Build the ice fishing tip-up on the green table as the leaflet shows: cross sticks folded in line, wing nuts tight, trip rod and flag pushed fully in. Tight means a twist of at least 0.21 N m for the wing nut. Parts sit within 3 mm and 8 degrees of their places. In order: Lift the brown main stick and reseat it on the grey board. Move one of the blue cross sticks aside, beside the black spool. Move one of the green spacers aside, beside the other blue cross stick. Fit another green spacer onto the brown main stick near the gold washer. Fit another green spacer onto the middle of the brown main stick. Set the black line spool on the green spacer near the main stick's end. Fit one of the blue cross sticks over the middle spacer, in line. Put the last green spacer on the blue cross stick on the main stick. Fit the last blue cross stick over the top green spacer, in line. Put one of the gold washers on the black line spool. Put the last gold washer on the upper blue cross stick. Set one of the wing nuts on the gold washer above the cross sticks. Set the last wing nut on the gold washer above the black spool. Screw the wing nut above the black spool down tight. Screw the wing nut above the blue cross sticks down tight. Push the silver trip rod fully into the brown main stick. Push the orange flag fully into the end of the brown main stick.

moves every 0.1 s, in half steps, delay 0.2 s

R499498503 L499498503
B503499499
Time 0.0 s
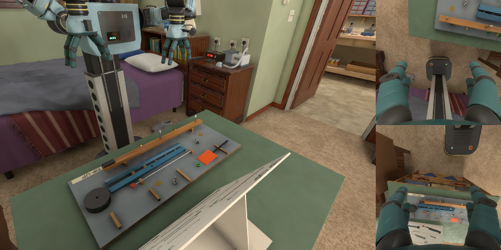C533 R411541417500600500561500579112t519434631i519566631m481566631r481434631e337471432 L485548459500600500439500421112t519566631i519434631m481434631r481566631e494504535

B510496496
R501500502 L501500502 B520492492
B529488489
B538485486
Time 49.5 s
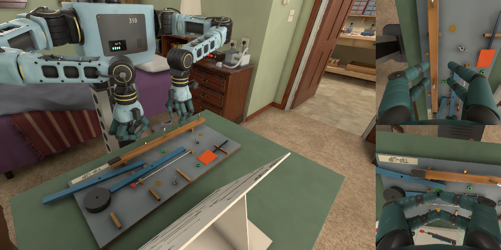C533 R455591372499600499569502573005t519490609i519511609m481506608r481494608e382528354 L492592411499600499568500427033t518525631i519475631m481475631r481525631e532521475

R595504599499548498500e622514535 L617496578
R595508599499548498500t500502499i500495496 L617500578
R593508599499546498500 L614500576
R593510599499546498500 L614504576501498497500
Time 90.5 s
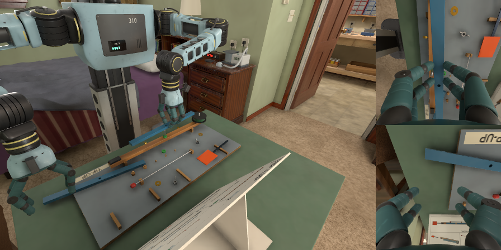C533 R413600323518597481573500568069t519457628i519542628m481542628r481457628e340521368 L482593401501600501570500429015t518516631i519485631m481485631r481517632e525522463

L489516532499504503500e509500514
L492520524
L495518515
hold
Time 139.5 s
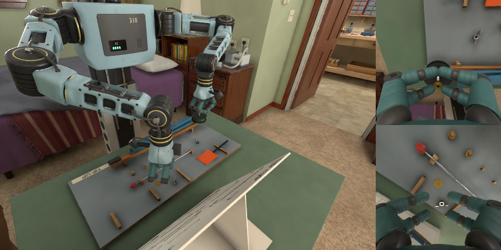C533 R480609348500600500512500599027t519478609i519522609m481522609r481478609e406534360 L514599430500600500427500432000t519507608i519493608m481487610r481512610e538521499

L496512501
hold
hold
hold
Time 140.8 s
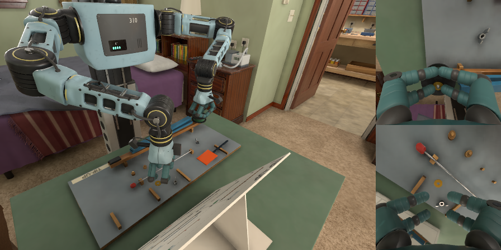C533 R480609348500600500512500599027t519478609i519522609m481522609r481478609e406534360 L514605431499600501427500432000t519507608i519493608m481487610r481512610e538523498

hold
hold
R498508501t500502499i500497499m500498500r500503499 Lt500501500i500500499m500503498
R498516501t500506497i500491495m500492496r500509495 L498496501t500504500i500496500m500500498r500500498
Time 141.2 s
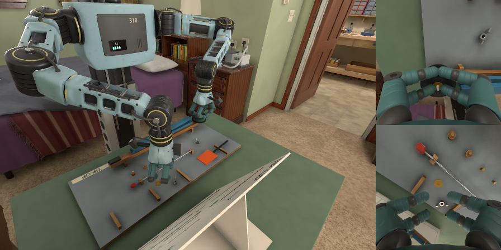C533 R480609348500600500512500599027t519478609i519522609m481522609r481478609e406534360 L514606430499600501427500432000t519507608i519493608m481487610r481512610e538523498

R499524503t500502499i500496498m500497499r500504498 Lt500509501i500492501m500497499r500504499
R499524503t500506497i500491495m500491495r500509495 L498492501t500509501i500491501m500496500r500505500
Rt500499501i500503502m500502502r500498502 L498482501m500496500r500504500
R498508501t500499502i500503503r500497503 L502466499500502500500t500503500m500498500
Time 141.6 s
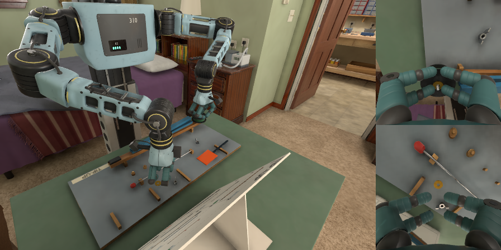C533 R480611348500600500512500599018t519482607i519516607m481517607r481484607e406535360 L514605430499600501427500432008t519513609i519488609m481486609r481514609e538523498

L516448496500508500500
Rm500502502 L536436488500518500500
L564436478497532499500
L585448470499542498500
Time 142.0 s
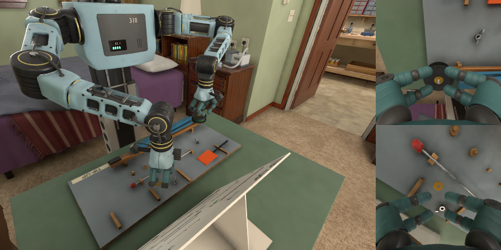C533 R480613348500600500512500599020t519482609i519518609m481518608r481482609e407536361 L515599430499600501425500434017t519517609i519483609m481483609r481517609e538521499

L583470471499542498500
L568492476499534498500
L539502485499522498500
hold
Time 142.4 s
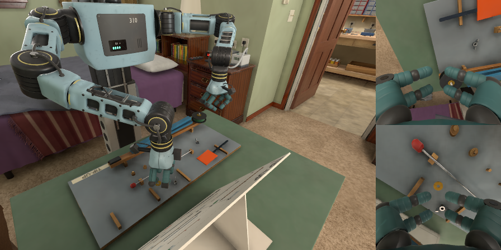C533 R480613348500600500512500599020t519482609i519518609m481519609r481482609e407536361 L528592425500600501413500451018t519517609i519483609m481483609r481517609e538518499

L504500499
Le500494496
hold
hold
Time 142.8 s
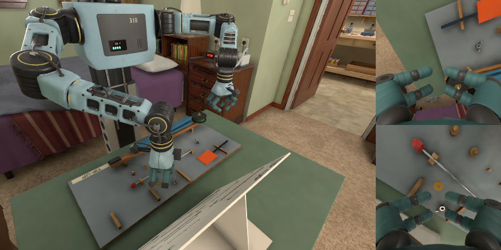C533 R480613348500600500512500599020t519482609i519518609m481519609r481482609e407536361 L532592424500600500409500458018t519517609i519483609m481483609r481517609e538518498

hold
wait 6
R496514501
R495526504
R495534504
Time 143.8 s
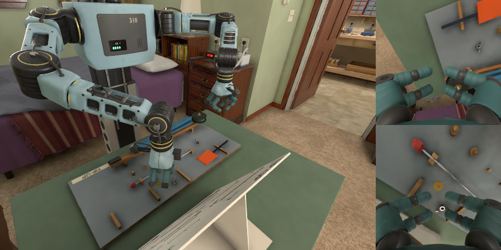C533 R480613348500600500512500599020t519482609i519518609m481519609r481482609e407536361 L532592424500600500409500458018t519517609i519483609m481483609r481517609e538518498

R496530501
R496528501
R498522501
R499516503
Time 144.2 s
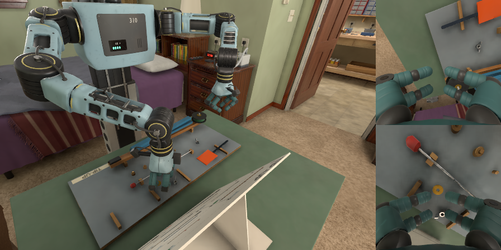C533 R479618349500600500512500599020t519482609i519518609m481519609r481482609e407538362 L532592424500600500409500458018t519517609i519483609m481483609r481517609e538518498

hold
hold
hold
Rt500505500i500495500m500495500r500505500
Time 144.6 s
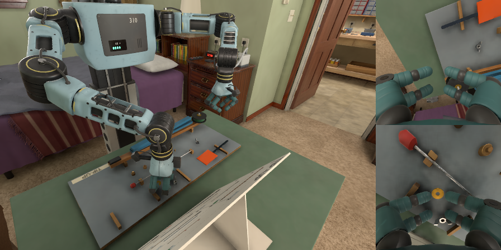C533 R479621349500600500512500599020t519482609i519518609m481519609r481482609e408540363 L532592424500600500409501458018t519517609i519483609m481483609r481517609e538518498

hold
Rt500505500i500495500m500495500r500505500
Rt500505500i500495500m500495500r500505500
Rt500505500i500495500m500495500r500505500
Rt500501500i500499500m500495500r500505500
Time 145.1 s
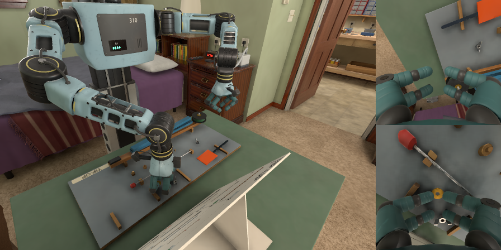C533 R480621349500600500512500599011t519486609i519514609m481514609r481486609e408540363 L532592424500600500409500458018t519517609i519483609m481483609r481517609e538518498

Rt500500499i500500499m500495500r500505500
Ri500500499m500495500r500505500
Ri500499500m500497500r500503500
Rt500502499i500497498m500499498r500501498
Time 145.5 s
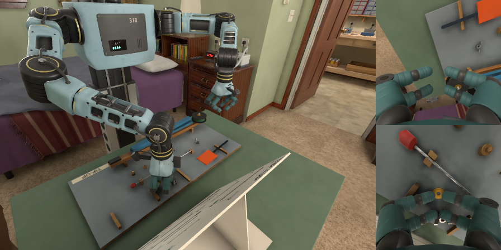C533 R480621349500600500512500599010t519487609i519513609m481508609r481492609e408540363 L532592424500600500409500458018t519517609i519483609m481483609r481517609e538518498

Rt500503498i500495497m500498497r500502497
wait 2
R497498499i500495498
R497492499
R497486499
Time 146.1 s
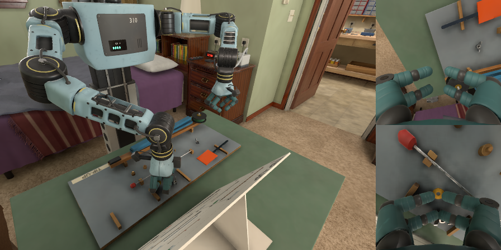C533 R480621349500600500512500599009t519487609i519513609m481507608r481494608e408540363 L532592424500600500409500458018t519517609i519483609m481483609r481517609e538518498

R498478501
R499476503
R498466507
R499456515
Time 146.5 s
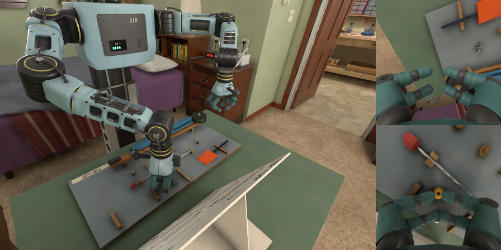C533 R479619348500600500512500599009t519487609i519513610m481507608r481494608e408539362 L532592424500600500409500458018t519517609i519483609m481483609r481517609e538518498

R500444539
R502440568
R503442597e499474492
R503450614
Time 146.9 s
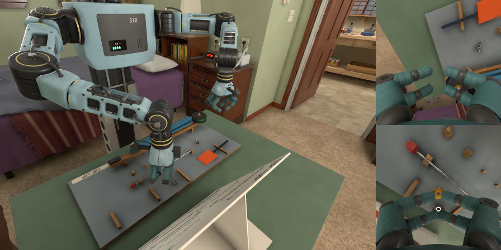C533 R480612352500600500512500599009t519487609i519513610m481507608r481494608e406537360 L532592424500600500409500458018t519517609i519483609m481483609r481517609e538518498

R503462625
R504470629
R505476631
R505480631
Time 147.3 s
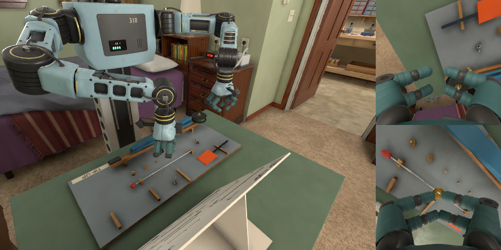C533 R480604370501600499513501599009t519487609i519513610m481507608r481494608e405533359 L532592424500600500409500458018t519517609i519483609m481483609r481517609e538518498

R505480620503500501500
R503480599
R500484568t500503499i500495496
R499490537
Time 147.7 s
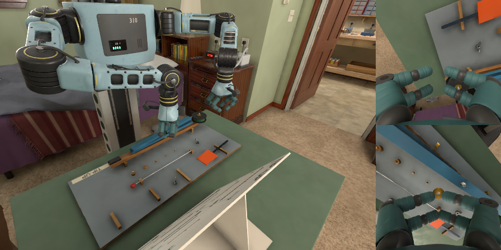C533 R482600391500600499513501599009t519487609i519513610m481507608r481494608e411533362 L532592424500600500409500458018t519517609i519483609m481483609r481517609e538518498

hold
hold
hold
hold
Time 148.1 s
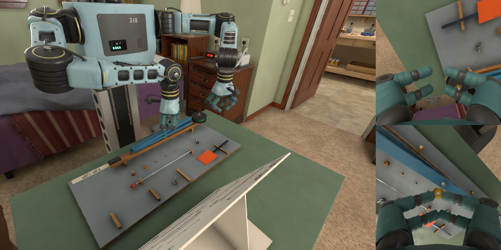C533 R482599397500600500513500599009t519487609i519513609m481507608r481494608e414534363 L532592424500600500409500458018t519517609i519483609m481483609r481517609e538518498

hold
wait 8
R491502510498500501500
R486506518496500501500
R484514519
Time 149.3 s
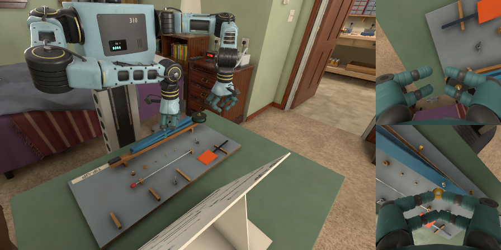C533 R482599397500600500513500599009t519487610i519513609m481507608r481494608e414534363 L532592424500600500409500458018t519517609i519483609m481483609r481517609e538518498

R488518513496500501500
R494514507
R497508503
hold
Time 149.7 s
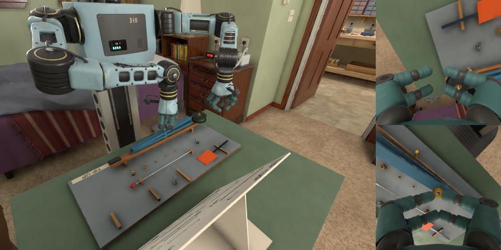C533 R480601400499600498513502599009t519487610i519513609m481507608r481494608e414535364 L532592424500600500409500458018t519517609i519483609m481483609r481517609e538518498

hold
hold
Re502494499
R499500503501500497500
R499504503
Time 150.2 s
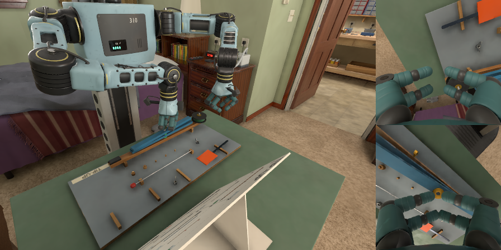C533 R480602400499600498513502599009t519487610i519513609m481507608r481494608e414535364 L532592424500600500409500458018t519517609i519483609m481483609r481517609e538518498

R499508503
R496514501
R498516501
hold
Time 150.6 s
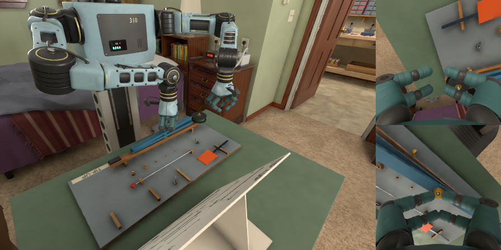C533 R480602400500600498513502599009t519487610i519513609m481507608r481494608e414535364 L532592424500600500409500458018t519517609i519483609m481483609r481517609e538518498

R498506501
hold
hold
hold
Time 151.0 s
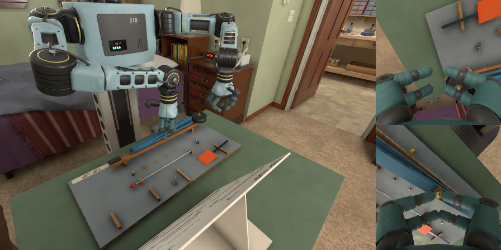C533 R480604400500600498513502599009t519487610i519513609m481507608r481494608e414536364 L532592424500600500409500458018t519517609i519483609m481483609r481517609e538518498

Rt500502499i500498499m500499500r500501500
R497496499t500500499i500500501m500501500r500501500
Rt500498500i500502500m500502500r500498500
R498494501t500495500i500505500m500504500r500496500
R498488501m500508500r500491500
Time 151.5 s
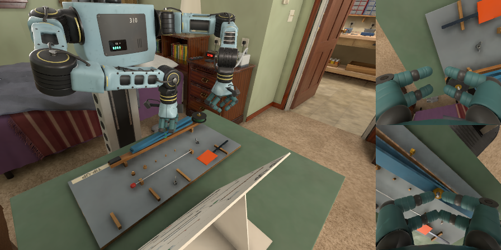C533 R480604400500600498513502599009t519487609i519513609m481507608r481493608e414536364 L532592424500600500409500458018t519517609i519483609m481483609r481517609e538518498

R498480501t500498500i500503500m500508501r500492501
R498472501r500493501
R496470501
R496478501
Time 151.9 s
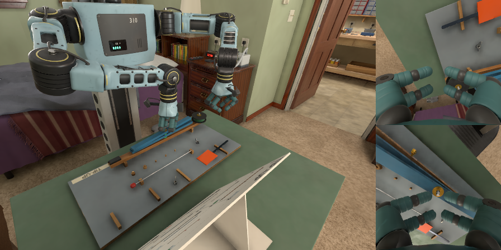C533 R480603400500600498513502599018t519483610i519517609m481514608r481487608e414535364 L532592424500600500409500458018t519517609i519483609m481483609r481517609e538518498

hold
hold
hold
R501494480500518500500t500501499i500499499r500501500 Lt500499500i500501500m500501500r500499500
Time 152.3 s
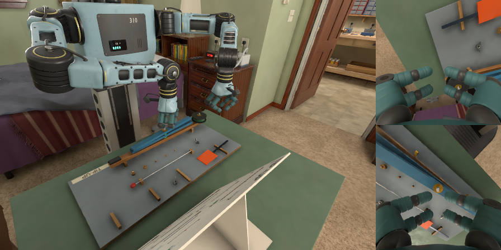C533 R480599400500600498513502599018t519483609i519517609m481516609r481483609e414534363 L532592424500600500409500458018t519517609i519483609m481483609r481517609e538518498

R505492457500538500500t500503498i500495497m500496498r500504498 Lt500497498i500505498m500505498r500495498
R511498423500566500500t500503500i500497500m500498500r500503500 Lt500497500i500503500m500503500r500497500
R515508398502586499500t500504498i500494497m500494497r500506497 Lt500496498i500506497m500506497r500494497
R517516382501600497500t500500501i500501501m500500501r500500501e482504492 Lt500500501i500500501m500500501r500500501
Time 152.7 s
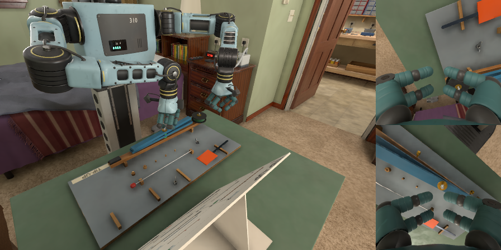C533 R481598396500600498525502597014t519485608i519515608m481515608r481485608e413533363 L532592424500600500409500458014t518515608i519485608m481485608r481515608e538518498

R517524376499606498500t500500501i500501501 Lt500500501
R519526375499608498500r500498502
R519532375499608498500m500501501
R517536376499606498500
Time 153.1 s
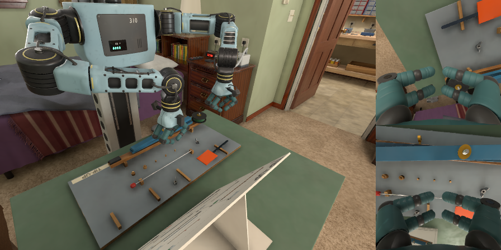C533 R484601377499600500573501569012t519486609i519514608m481514608r481486609e410534362 L532592424500600500409501458011t519514609i519487609m481487609r481513608e538518498

R515540381499602498500
R512540401497586499500
R508538426497564499500
R503526458497538499500
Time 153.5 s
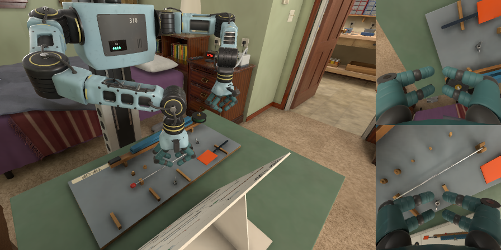C533 R487607357499600501599501515012t519486609i519514609m481514609r481486609e412537363 L532592424500600500409501458011t519514609i519486609m481486609r481514609e538518498

hold
R500502496
hold
hold
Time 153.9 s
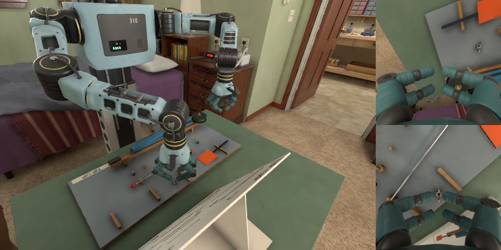C533 R488611349499600501600501493012t519486609i519514609m481514609r481486609e415539366 L532592424500600500409500458011t519514609i519486609m481486609r481514609e538518498

hold
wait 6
R498514501499496498500
R498528501497494499500
R496534501
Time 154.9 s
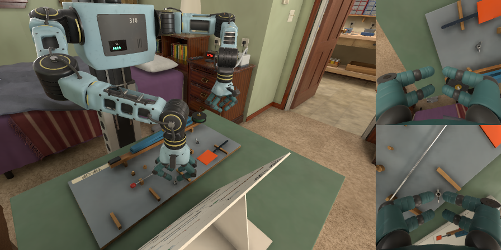C533 R488612349500600500600500493012t519486609i519514609m481514609r481486609e415539366 L532592424500600500409500458011t519514609i519486609m481486609r481514609e538518498

R498530501
R498526501
R498524501
Re509502507
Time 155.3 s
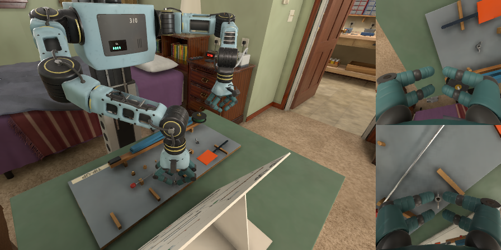C533 R489617349500600499600500496012t519486609i519514609m481514609r481486609e416541367 L532592424500600500409500458011t519514609i519486609m481486609r481514609e538518498

R496508501
hold
hold
hold
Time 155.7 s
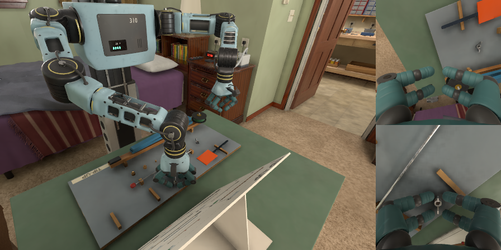C533 R488620349500600499600500496012t519486609i519514609m481514609r481486609e417542368 L532592424500600500409500458011t519514609i519486609m481486609r481514609e538518498

Rt500505500i500495500m500495500r500505500
hold
Rt500505500i500495500m500495500r500505500
Rt500505500i500495500m500495500r500505500
Rt500505500i500495500m500495500r500505500
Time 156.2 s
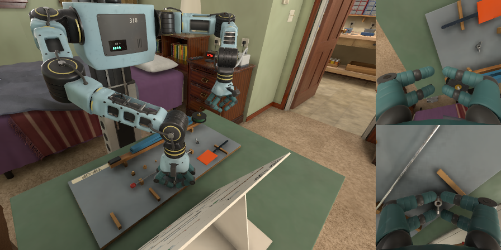C533 R488620349500600499600500496004t519490609i519510609m481510609r481489609e417542368 L532592424500600500409500458011t519514609i519486609m481486609r481514609e538518498

R498496501t500502500i500497500m500497500r500503500
R498494501t500501498i500498498m500499498r500502498
R498488501i500498497
R497480503r500501498
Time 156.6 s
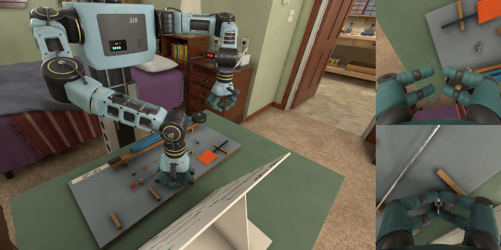C533 R488619349500600499600500496000t519493610i519508610m481507609r481493610e417542368 L532592424500600500409500458011t519514609i519486609m481486609r481514609e538518498

R497474503m500499499r500500499
R497470508500498500500
R490464530
R483458558500496500500
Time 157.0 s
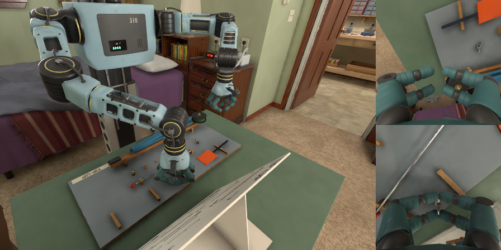C533 R488617350500600499600500496000t519493609i519508608m481507608r481493608e416541367 L532592424500600500409500458011t519514609i519486609m481486609r481514609e538518498

R475454591500496500500
R469454615502494499500r500501499e464486477
R463456629503494501500
R461460634503492501500r500502499
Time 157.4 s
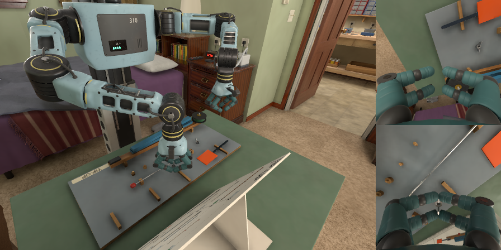C533 R486610359501600498600499498000t519493609i519508608m481507608r481493608e411539364 L532593424500600500409500458011t519514609i519486609m481486609r481514609e538518498

R462460636501492502500
R464460631501492502500
R469460615
R474464589
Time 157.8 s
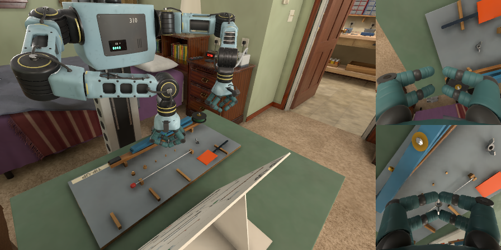C533 R480603381501600498600499502000t519493609i519508608m481507608r481493608e407538361 L532592424500600500409500458011t519514609i519486609m481486609r481514609e538518498

R484474555503498501500
R491486527
hold
Rr500499500
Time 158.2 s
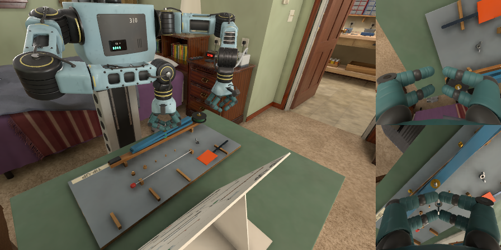C533 R477598395501600499600499504000t519493609i519508608m481507608r481493608e408537361 L532592424500600500409500458011t519514609i519486609m481486609r481514609e538518498

hold
Rr500501500
Rr500501500
hold
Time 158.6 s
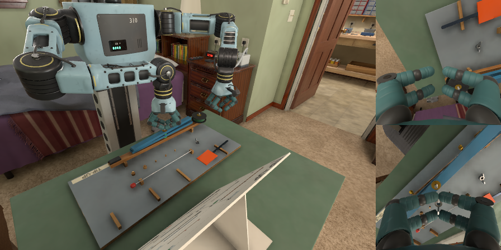C533 R477597395501600499600500504000t519493609i519508608m481507608r481492608e408537362 L532592424500600500409500458011t519514609i519486609m481486609r481514609e538518498

hold
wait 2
R496502517503496501500e507496502
R492506529503494503500
R489514534503494503500
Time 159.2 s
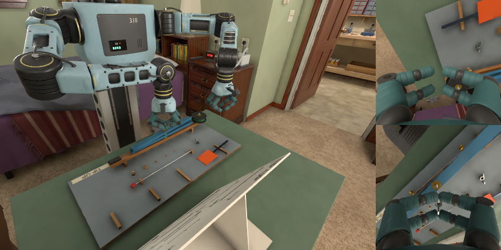C533 R477597395500600499600500504000t519493609i519508608m481507608r481493609e408537362 L532592424500600500409500458011t519514609i519486609m481486609r481514609e538518498

R491518527503496501500
R494516517
hold
hold
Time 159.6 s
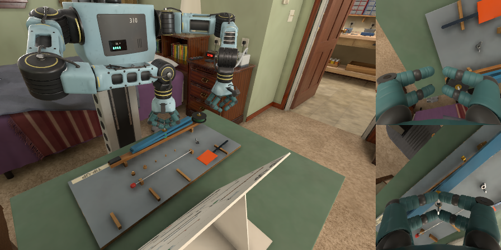C533 R475600400499600501600501507000t519493609i519508608m481507608r481493609e409538362 L532592424500600500409500458011t519514609i519486609m481486609r481514609e538518498

R498500501
Rm500500501r500501499
hold
R497500499
R497502499
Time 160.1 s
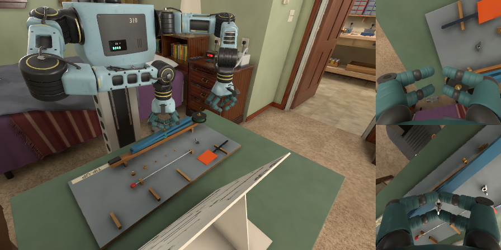C533 R475601401499600501600501507000t519493609i519508608m481507608r481493609e409539363 L532592424500600500409500458011t519514609i519486609m481486609r481514609e538518498

R497506499
R498508501m500499499
R498510501
R498508501
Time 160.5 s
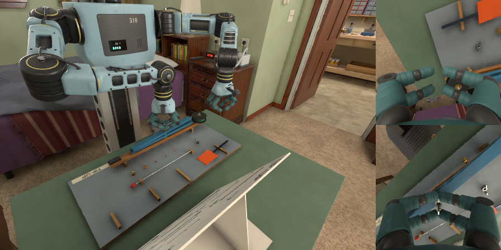C533 R475601401499600501600501507000t519493609i519508608m481508609r481493608e409539363 L532592424500600500409500458011t519514609i519486609m481486609r481514609e538518498

hold
R498502501m500499499
hold
hold
